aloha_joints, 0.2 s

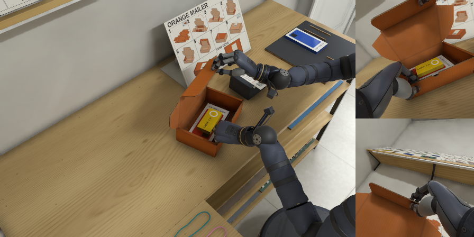R joints 25 32 -47 109 -58 -35 99, 619 -84 1103, 87 31 -38, 40 -1 91, 1, tips 14 39 124, 24 55 126, 5 55 126, -10 43 56, -22 42 51. L joints 13 13 -36 109 -3 -63 46, 527 32 915, 22 -27 -94, -97 0 -23, 1, tips 15 -37 124, 23 -52 126, 7 -53 125, -10 -43 56, -22 -42 51. Torso joints 789. Base. Camera 348 742 1855, 29 -58 -76, -89 -45 0
[0.219, 0.233, -0.627, 1.908, -0.050, -1.103, 0.808, 0.01, 0.015, -0.037, 0.124, 0.023, -0.052, 0.126, 0.007, -0.053, 0.125, -0.010, -0.043, 0.056, -0.022, -0.042, 0.051, 0.442, 0.551, -0.817, 1.895, -1.020, -0.615, 1.722, 0.01, 0.014, 0.039, 0.124, 0.024, 0.055, 0.126, 0.005, 0.055, 0.126, -0.010, 0.043, 0.056, -0.022, 0.042, 0.051, 0.789, 0.000, 0.000, 0.000]

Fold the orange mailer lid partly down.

[0.219, 0.234, -0.627, 1.910, -0.050, -1.104, 0.808, 0.06, 0.015, -0.035, 0.124, 0.023, -0.056, 0.126, 0.008, -0.057, 0.125, -0.010, -0.044, 0.056, -0.022, -0.042, 0.051, 0.441, 0.550, -0.817, 1.895, -1.021, -0.615, 1.722, 0.06, 0.014, 0.036, 0.123, 0.024, 0.058, 0.125, 0.005, 0.058, 0.125, -0.011, 0.043, 0.056, -0.021, 0.041, 0.052, 0.789, 0.000, 0.000, 0.000]
